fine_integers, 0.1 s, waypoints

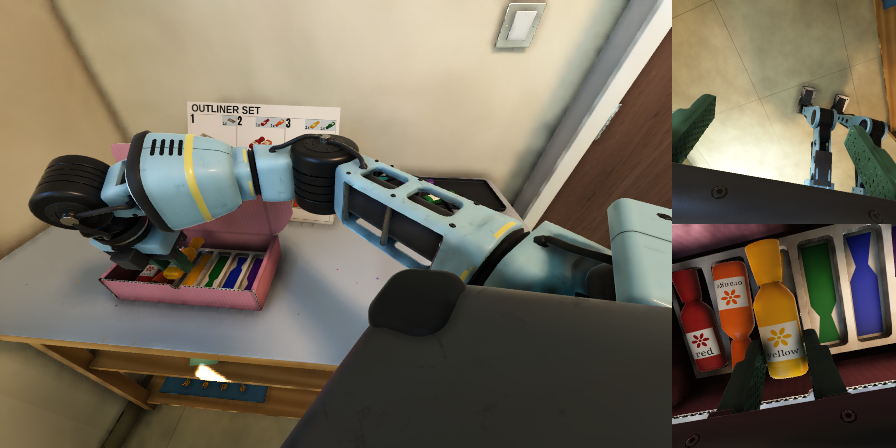R 626 -118 69, 15 -22 -96, -83 -56 0, 32. L 363 340 185, 0 0 -100, 0 -100 0, 110. Base. Head -52 40. Camera 188 -67 435, 48 -60 -64, -78 -62 0
62603,-11789,6943,26398,-14026,3565,3218,36333,33955,18533,31411,14,-5,11000,0,0,0,-9009,6966

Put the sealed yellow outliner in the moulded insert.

62819,-12159,3627,26331,-14150,3570,2710,36305,33933,18554,31411,14,-5,11000,7,-9,-3,-8865,6960
